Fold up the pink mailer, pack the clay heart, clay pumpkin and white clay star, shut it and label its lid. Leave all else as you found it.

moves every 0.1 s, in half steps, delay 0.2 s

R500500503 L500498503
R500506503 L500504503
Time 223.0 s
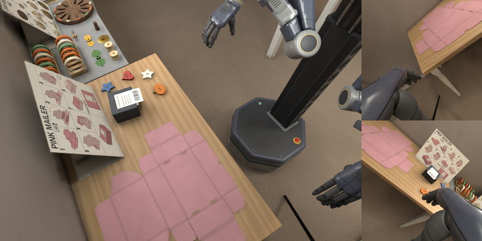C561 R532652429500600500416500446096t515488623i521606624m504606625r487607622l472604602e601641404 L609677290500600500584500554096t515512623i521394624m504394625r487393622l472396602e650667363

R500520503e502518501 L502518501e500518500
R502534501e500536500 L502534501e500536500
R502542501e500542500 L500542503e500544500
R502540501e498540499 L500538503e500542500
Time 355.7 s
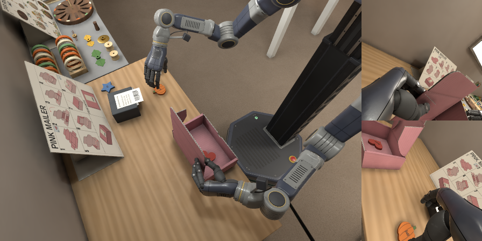C561 R467681405497600496470495405081t515498624i521594626m504594625r488595622l473593607e542665449 L506662303451517586587500549003t514471624i521453625m504453625r488453621l472451609e611672322

hold
hold
R503498500
hold
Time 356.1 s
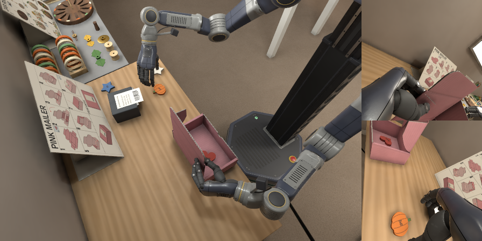C561 R461681408500600500481500402081t515498624i521594626m504594625r488595622l473593607e532656450 L506662303451517586587500549003t514471624i521453625m504453625r488453621l472451609e611672322

R506516499500494500500t500498500i500502500m500502500r500502500l500502500
R516548500500482500500
R520566498500476500500t500499500l500502500
R517564498500474500500l499502499
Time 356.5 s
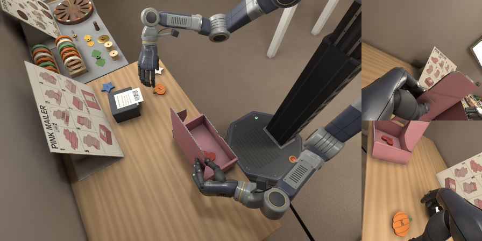C561 R462684408500600500485500401083t515497624i521596626m504595625r488596622l473595607e532657450 L506662303451517586587500549003t514471624i521453625m504453625r488453621l472451609e611672322

R511554499500478500500
R504546501
R502538501
R503532500
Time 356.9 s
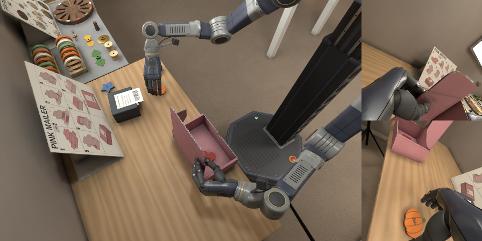C561 R465698407500600500502500400085t515497624i521596626m504596625r488597622l473594607e534658449 L506662303451517586587500549003t514471624i521453625m504453625r488453621l472451609e611672322

R503522500
hold
hold
R503500500500500500500t500505500i500496500m500496500r500497500l500495502
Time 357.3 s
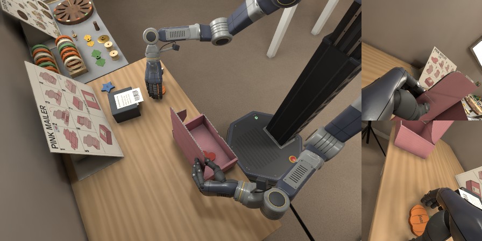C561 R465704408500600500502500400085t515497624i521596626m504596625r488597622l473594607e535660448 L506662303451517586587500549003t514471624i521453625m504453625r488453621l472451609e611672322

Rm500495500r500496500l500494502
Rt500505500i500496500r500496500l500494501
R502500501t500505500i500496500m500495500r500496500l500496500
Rt500505500i500496500m500495500r500496500l500496500
Rt500505500i500496500m500495500r500496500l500495500
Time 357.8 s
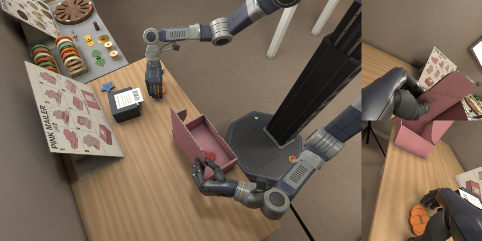C561 R465704407500600500502500400076t515502624i521592625m504593625r488594622l473588609e535660448 L506662303451517586587500549003t514471624i521453625m504453625r488453621l472451609e611672322

Rt500505500i500496500m500495500r500496500l500495500
Rt500505500i500496500m500495500r500495500l500495500
Rt500504500i500495500m500495501r500495500l500495500
Rt500504500i500495500m500495501r500495500l500495500
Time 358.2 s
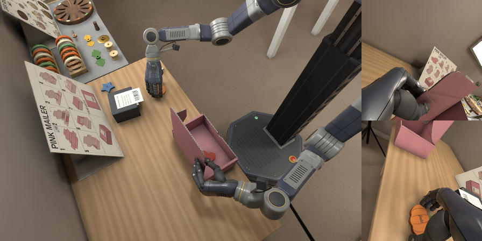C561 R465704408500600500502500400066t515508624i521587625m504589625r488589622l473581609e535660448 L506662303451517586587500549003t514471624i521453625m504453625r488453621l472451609e611672322

Rt500499500i501500500m500495500r500495500l500495500
Ri500501500m500495500r500495500l500495500
Rm500495500r500495500l500495500
Rm500495500r500495500l500495500
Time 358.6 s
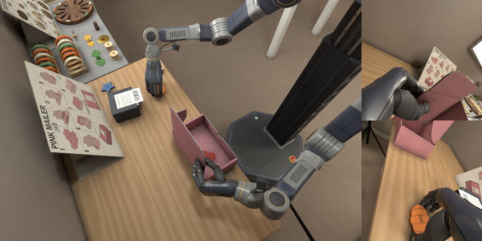C561 R465704407500600500502500400060t515510624i521584626m504584625r488582622l473575609e535660448 L506662303451517586587500549003t514471624i521453625m504453625r488453621l472451609e611672322

Rr500495500l500495500
Rt500502500m501500500r499500500l500507500
Rt500511500i500496500m500499500r500502500l500511500
Rt500519499i500492500m500497500
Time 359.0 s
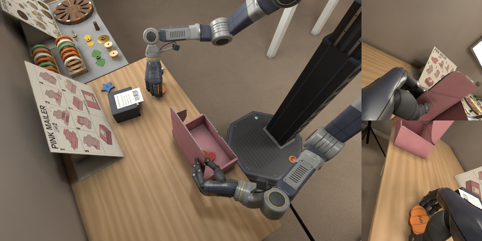C561 R465704407500600500502500400060t515508624i521585625m504581625r488577622l473570609e535660448 L506662303451517586587500549003t514471624i521453625m504453625r488453621l472451609e611672322

Rt500522497i500489499m500495499r500499500
R503492500t500520497m500494499r500496499
R501482498t501521497i500488499m500491499l500498500
R501458498
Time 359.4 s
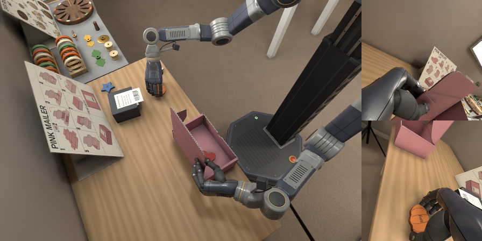C561 R465704408500600500502500400056t516512625i521584626m504582625r488579622l473580609e535660448 L506662303451517586587500549003t514471624i521453625m504453625r488453621l472451609e611672322

R503444500e488486511
R503460500
R502484501
hold
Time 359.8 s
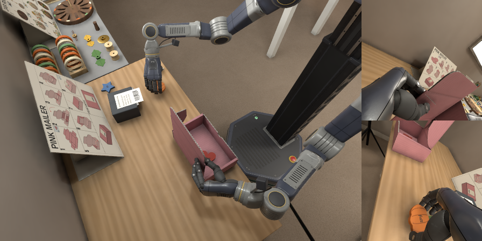C561 R465697408500600500502500400056t516512625i521583625m503581626r488578621l473578609e534658449 L506662303452517586587500549003t514471624i521453625m504453625r488453621l472451609e611672322

hold
R516460487496514502500t499521497
R532424474493530505500
R538434469493536505500
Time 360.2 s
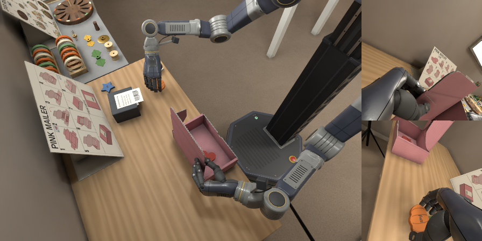C561 R465695408500600500502500400056t516512625i521583625m503581626r488577621l473578609e533658450 L506662303451517586587500549003t514471624i521453625m504453625r488453621l472451609e611672322

R539462468492536504500
R539480468492536504500
R538490469492536504500
R539494468492536504500
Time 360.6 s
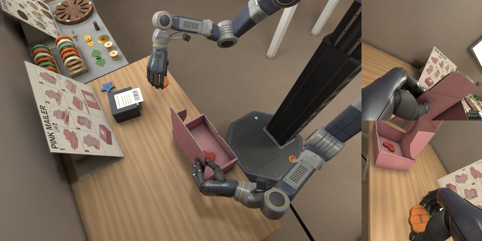C561 R472682401496600495477494403056t516512625i521583625m503581626r488577621l473578609e543665449 L506662303452517586587500549003t514471624i521453625m504453625r488453621l472451609e611672322

R542496467492534504500
R545496464492534504500
R544496461493536505500
R547496458493536505500
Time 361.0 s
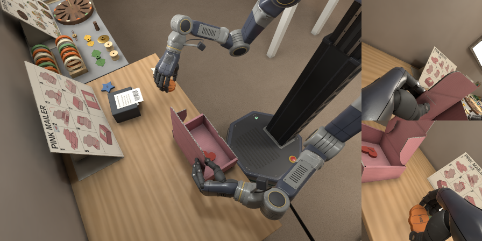C561 R479681395492599491454488412056t516512625i521583625m503581626r488577621l473578609e557673443 L506662303452517586587500549003t514471624i521453625m504453625r488453621l472451609e611672322

R552498455492534504500
R560498446491530505500
R564496438492526506500
R570496431495522506500
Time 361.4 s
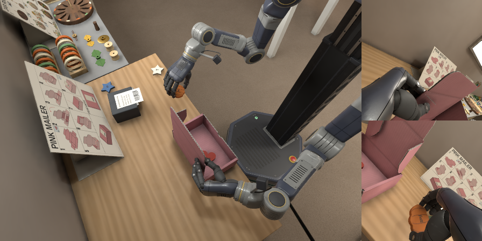C561 R490680385485598488430481431056t516512625i521583625m503581626r488578621l473578609e573678437 L506662303452517586587500549003t514471624i521453625m504453625r488453621l472451609e611672322

R572498425496518505500
R567498418495514503500
R560500414496510502500
R555500411501506498500
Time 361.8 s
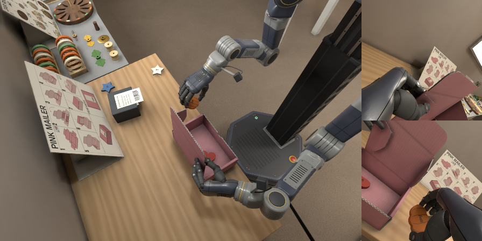C561 R503679371479597487421475444056t516512625i521583625m503581626r488577621l473578609e585678435 L506662303452517586587500549003t514471624i521453625m504453625r488453621l472451609e611672322

R547500412502502494500e383492482
R525502425505500491500
R501504442509500486500t498521497m501491498 L502500501
R466514456512500479500
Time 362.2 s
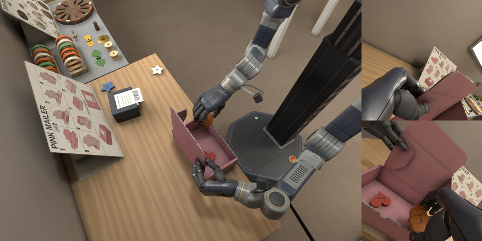C561 R517679349479597487418475449056t516512625i521583625m503581626r488577621l473578609e570677433 L506662303452517586587500549003t514471624i521453625m504453625r488453621l472451609e611672322

R437532469514500473500
R447552483511500478500
R474568491505500488500
R491570498502500494500
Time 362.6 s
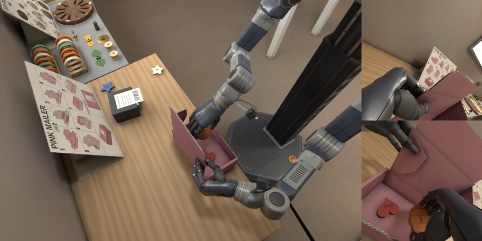C561 R511684339493600497415493448056t514512625i521583625m504581625r488578621l473578609e549671424 L506662303451517586587500549003t514471624i521453625m504453625r488453621l472451609e611672322

R497564500
R499552502
R499536502t501521497i499489499r500498500
R500518503
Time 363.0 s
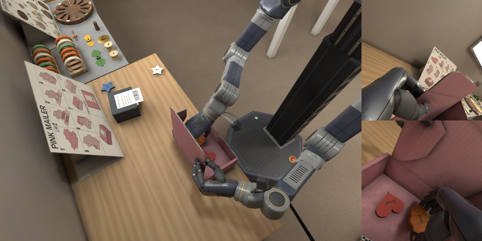C561 R508699338500600500415500448056t514512625i521583625m504581625r488578621l473578609e551671424 L506662303451517586587500549003t514471624i521453625m504453625r488453621l472451609e611672322

R502506501
hold
hold
R502500501t500511499i500495500m500496499r500499500
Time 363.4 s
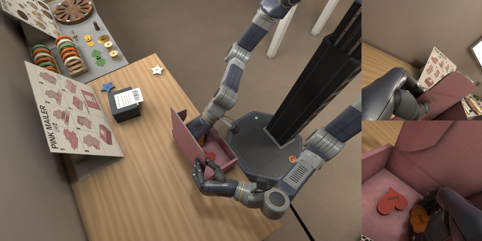C561 R508703338500600500415499448056t515511625i521583625m504581625r487578621l473578609e553672425 L506662303452517586587500549003t514471624i521453625m504453625r488453621l472451609e611672322

Rt500501500i500500501m500499500r501500500
R502496501t500498500i500502500m500501500r500502500l500502500
R502490501t500497500i500503500m500503500r500503500l500503500e489494501
R502464501t500497500i500504500m500504500r500504500l500505500
R503434503t500493500i500507500m500508500r500511500l500510500
R512414507498500506500t500495500i500504500r500510500l501508500
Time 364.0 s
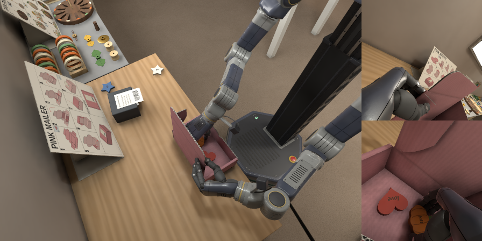C561 R508703338500600500415500448060t515509625i521585626m504583625r488579622l473579609e552672425 L506662303452517586587500549003t514471624i521453625m504453625r488453621l472451609e611672322

R524408512494500511500
R550430521489500520500l500504499
R568458530484500526500
R547478546487498523500
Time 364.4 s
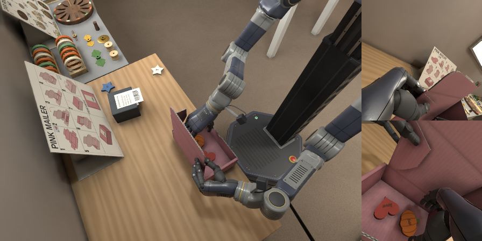C561 R510685339495600497415495448072t515503625i521590626m504590625r488590622l473589609e549670424 L506662303452517586587500549003t514471624i521453625m504453625r488453621l472451609e611672322

R507492560490498515500
R475500578495498509500
R455502590498498506500
R445500592497496503500
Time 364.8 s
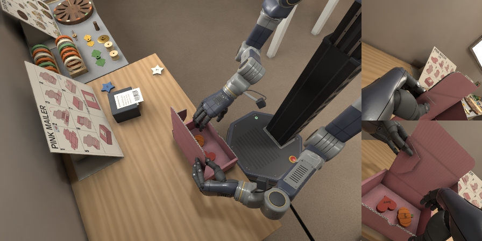C561 R518679348480597487418476448073t515503625i521590626m504591625r488591622l473591608e568677433 L506662303452517586587500549003t514471624i521453625m504453625r488453621l472451609e611672322

R439500590500492500500
R433502585503490500500
R428502581504488498500
R430502582504488495500
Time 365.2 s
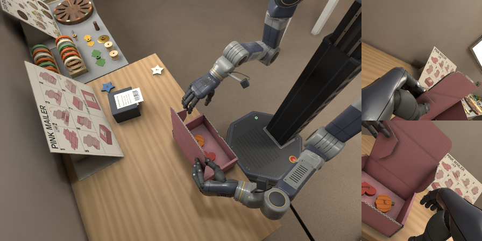C561 R506679368478596485420473446073t515503625i521590626m504591625r488591622l473591608e586678435 L506662303452517586587500549003t514471624i521453625m504453625r488453621l472451609e611672322

R433500585505488494500
R436500587508488494500e429492530
R438500589508488494500
R438502589508488491500
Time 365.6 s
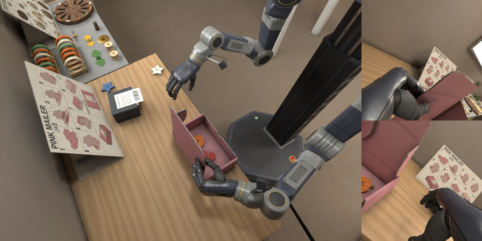C561 R490680386482597486425478438073t515503625i521590626m504591625r488591622l473591608e577678436 L506662303451517586587500549003t514471624i521453625m504453625r488453621l472451609e611672322

R439502587508486491500
R441500588509488492500
R441500588508488494500
R441500588508488494500
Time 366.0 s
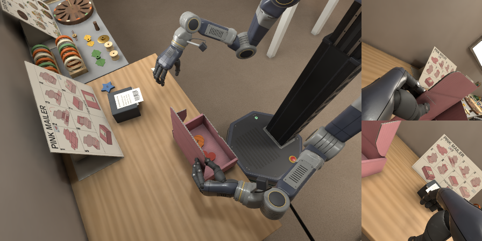C561 R476681406490599491430486429073t515503625i521590626m504591625r488591622l473591608e561674444 L506662303451517586587500549003t514471624i521453625m504453625r488453621l472451609e611672322

R442502590509488492500
R443502588509488492500
R447500583508488494500e445448542
R471500551e467466527
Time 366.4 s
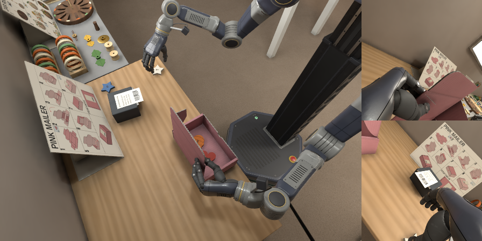C561 R465681423496600495436494423073t515503625i521590626m504591625r488591622l473591608e547666453 L506662303451517586587500549003t514471624i521453625m504453625r488453621l472451609e611672322

R493498518
hold
R503498497
hold
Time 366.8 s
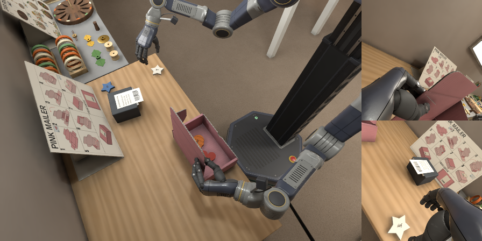C561 R456681437500600499441500419073t515503625i521590626m504591625r488591622l473591608e539659459 L506662303451517586587500549003t514471624i521453625m504453625r488453621l472451609e611672322

hold
R509532495
R518562491
R518568491
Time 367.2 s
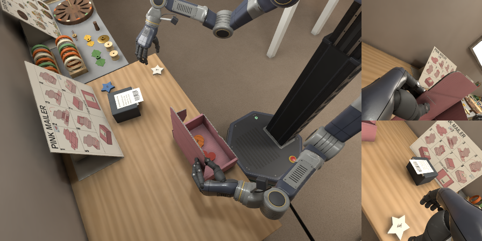C561 R456681437500600500441500419073t515503625i521590626m504591625r488591622l473591608e539659459 L506662303451517586587500549003t514471624i521453625m504453625r488453621l472451609e611672322

R512558495
R507550498
R504542498
R501536498
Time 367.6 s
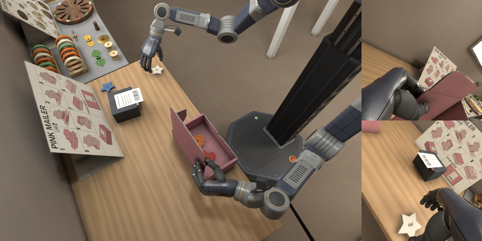C561 R458695436500600500441500419073t515503625i521590626m504591625r488591622l473591608e545664456 L506662303451517586587500549003t514471624i521453625m504453625r488453621l472451609e611672322

R501528498
R503514500
R503504500
hold
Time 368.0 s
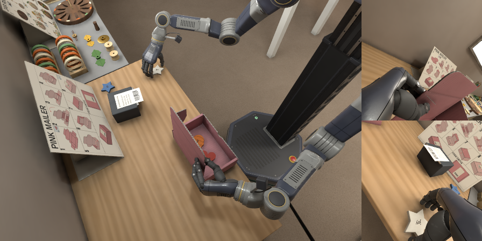C561 R458703436500600500441500419073t515503625i521590626m504591625r488591622l473591608e546665454 L506662303451517586587500549003t514471624i521453625m504453625r488453621l472451609e611672322

hold
Rt500504500i500497500m500495500r500495500l500495501
Rl500495501
Rt500504500i500497500r500495500l500496500
Rt500504500i500497500m500495500r500495500l499501499
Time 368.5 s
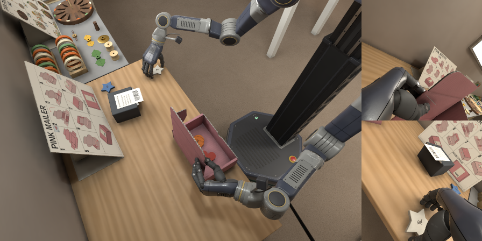C561 R458704435499600499441499419072t515503625i521590626m504590625r488590622l473590609e547666454 L506662303451517586587500549003t514471624i521453625m504453625r488453621l472451609e611672322

Rt500505500i500496500m500495500r500495500l499503498
Rm500495500r500495500l499505498
Rt500505500i500496500m500495500r500495500l499508498
Rt500505500i500496500m500495500r500495500
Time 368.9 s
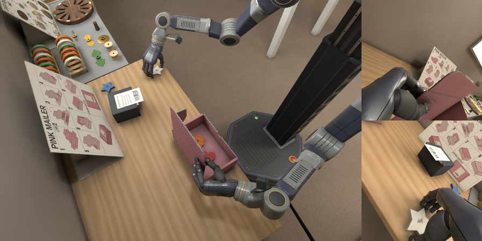C561 R458704435500600500441499419066t515506624i521587626m504585625r488583622l474582611e546666454 L506662303452517586587500549003t514471624i521453625m504453625r488453621l472451609e611672322

Rt501500500i500496500m501500500r500495500
Ri500496500m500501500r500495500
Ri500495500r500495500
Rr500495500
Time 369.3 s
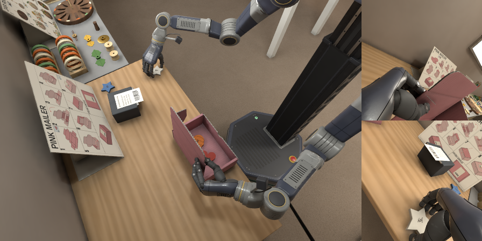C561 R458704435500600500441499419059t515508624i521583626m504581625r488576622l473590609e546666454 L506662303452517586587500549003t514471624i521453625m504453625r488453621l472451609e611672322

Rr500495500
Ri500495500r500495500
Rt500505500i500498500m500499500r500506500
Rt500513499i500494499m500497499
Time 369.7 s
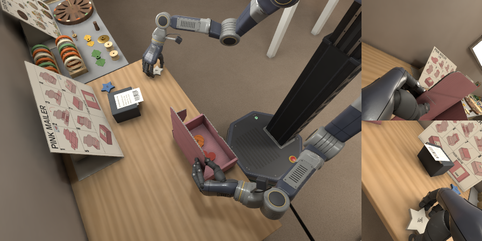C561 R458704435499600499441499419060t515507624i521582626m504582625r488571622l472590609e546666454 L506662303452517586587500549003t514471624i521453625m504453625r488453621l472451609e611672322

Rt501521498i500491499m500495499r500507500l500499500
Rt501521498i500489498m500494499
R503496500t501521497i499487498m501492499r500499500
R503488500i499486498r500498500l500498500
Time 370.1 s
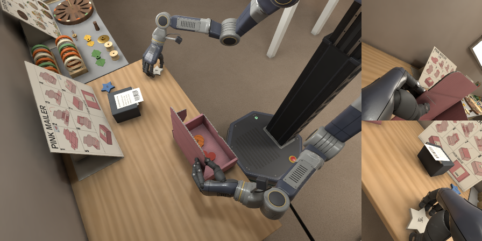C561 R458704435500600499441499419056t515510624i521581625m504582625r488576622l473590609e546666454 L506662303451517586587500549003t514471624i521453625m504453625r488453621l472451609e611672322

R502470501
R502448501t501520498
R503450500l500499500
R503472500
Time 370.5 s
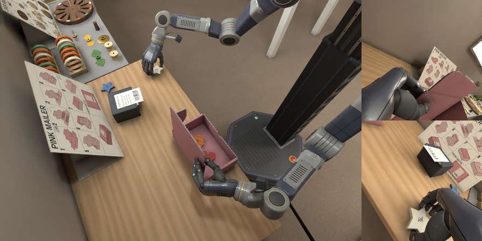C561 R459701436500600500441500419055t515511624i521580625m504581625r488575622l473587609e546665455 L506662303451517586587500549003t514471624i521453625m504453625r488453621l472451609e611672322

hold
Rl500499500
hold
R509478486499502502500
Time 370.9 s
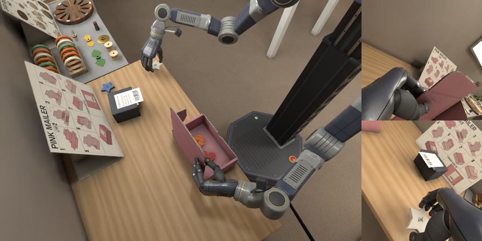C561 R459695436500600500441500419055t515511624i521580625m504581625r488574622l473586609e545664455 L506662303451517586587500549003t514471624i521453625m504453625r488453621l472451609e611672322

R525444463497508503500i499487499l500499500
R540432442495512506500e526518487
R551446428494514508500e538526479
R556468419494516508500
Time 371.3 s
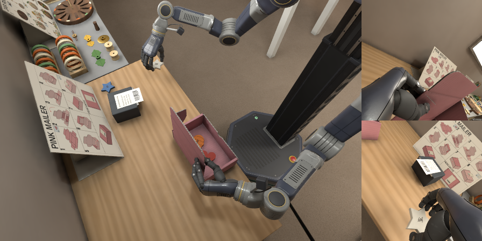C561 R462687430498600498438497422055t515511624i521580625m504581625r488574622l473585609e546665454 L506662303451517586587500549003t514471624i521453625m504453625r488453621l472451609e611672322

R559484412493516505500t502521497l500499500
R561490410492516506500
R561494410494514508500
R561496410494514508500
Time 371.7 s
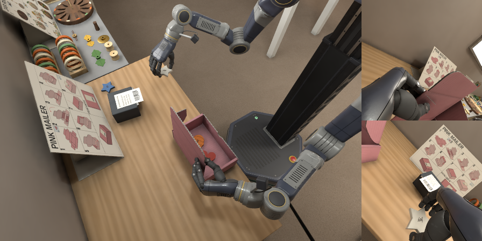C561 R472681415493600494430491429055t515511624i521580626m504581625r488574622l473584609e557672448 L506662303452517586587500549003t514471624i521453625m504453625r488453621l472451609e611672322

R561496410493514505500
R562496411493514505500
R564498410494512508500
R567498412494510508500
